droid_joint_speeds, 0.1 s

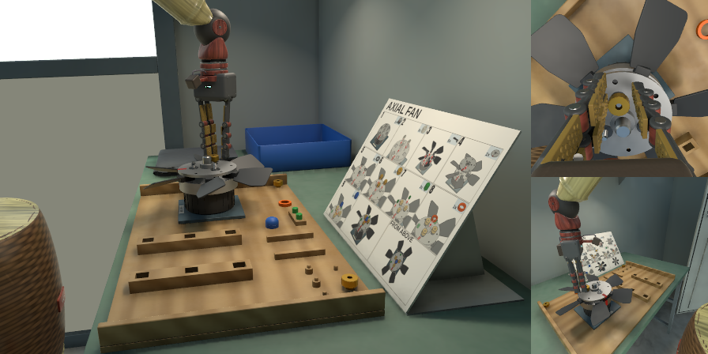R joints -17 8 30 89 0 53 -32, 561 166 150, -1 0 -100, 75 -66 -1, 29. Torso joints 146. Base. Camera 416 -909 387, 23 93 -28, 97 -24 -3

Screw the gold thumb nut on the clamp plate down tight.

[0.00, -0.15, 0.04, 0.17, 0.00, -0.07, 0.00, 0.78, 0.000, 0.000, 0.000, 0.00]
